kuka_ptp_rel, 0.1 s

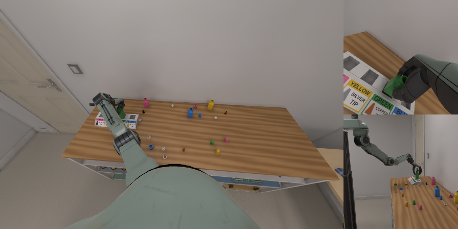R joints -43 50 51 -25 -74 44, 696 483 119, 0 0 -100, 100 1 0, 38, tips 21 26 149, 30 82 150, 8 82 150, -13 52 68. Torso joints 722. Base. Head 5 50. Camera 107 7 818, 64 5 -77, 8 -100 0

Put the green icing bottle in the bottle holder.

PTP_REL {A1 -0.02, A2 -0.15, A3 -0.34, A4 -0.07, A5 0.44, A6 0.24}
GRIP(22.4)
